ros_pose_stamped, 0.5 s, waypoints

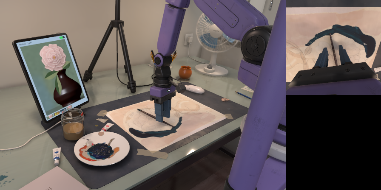R 421 -94 29, -13 -2 -99, -18 98 0, 36. Camera -115 476 468, 69 -59 -42, -63 -78 7
pose: {position: {x: 0.4212, y: -0.0936, z: 0.0285}, orientation: {x: 0.093, y: -0.994, z: 0.005, w: 0.064}}
gripper: {position: 0.0361}

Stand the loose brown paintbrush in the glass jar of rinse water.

pose: {position: {x: 0.4209, y: -0.0935, z: 0.0176}, orientation: {x: 0.093, y: -0.994, z: 0.004, w: 0.059}}
